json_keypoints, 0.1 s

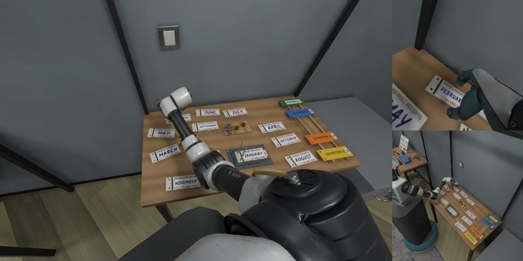R 633 -335 49, -1 0 -100, 92 -39 0, 64, tips 15 7 124, 24 86 125, 7 86 125, -10 40 66, -21 39 60. Base. Head -34 49. Camera 83 -68 659, 52 -36 -78, -56 -83 1
{"arm": {"points": [633.8, -334.4, 169.2, 594.2, -318.2, 49.4, 671.9, -350.9, 48.9], "thumb": [14.6, 7.1, 124.4], "index": [24.0, 86.2, 125.3], "middle": [6.6, 86.4, 125.4], "ring": [-9.7, 39.8, 66.1], "little": [-21.1, 39.4, 59.5]}, "base": [0.0, 0.0, 0.000], "head": [-0.598, 0.849]}

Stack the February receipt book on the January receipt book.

{"arm": {"points": [637.6, -334.0, 162.3, 599.2, -317.7, 42.1, 676.7, -351.3, 42.5], "index": [24.0, 85.5, 125.3], "middle": [6.5, 86.6, 125.5], "ring": [-9.8, 39.7, 66.1], "little": [-20.8, 39.4, 59.6]}, "head": [-0.597, 0.849]}
